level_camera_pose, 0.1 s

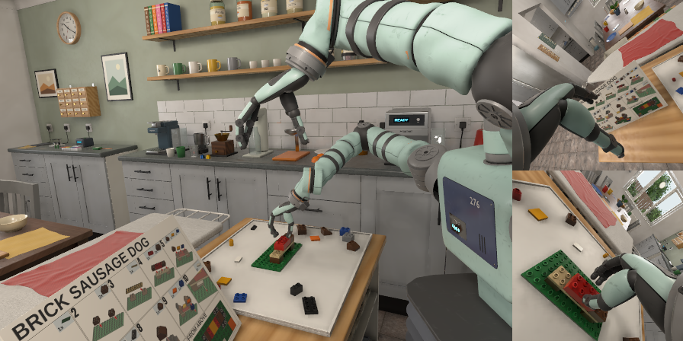R 55 451 1067, -1 100 1, -90 -1 43, 27, tips 13 19 104, 20 59 105, 5 58 105. L 24 85 591, 0 100 0, 100 0 -3, 81, tips 13 10 103, 18 -89 104, 3 -90 105. Base. Camera 1385, -1 22 98, 100 6 0
R514613517499600501410499543027t500500500i500500500m500500500 L506521398500600500600500497081t500500500i500500500m500500500 B500500500

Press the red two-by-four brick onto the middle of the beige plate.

R514613517500600501410500543020t500504500i500496500m500495500
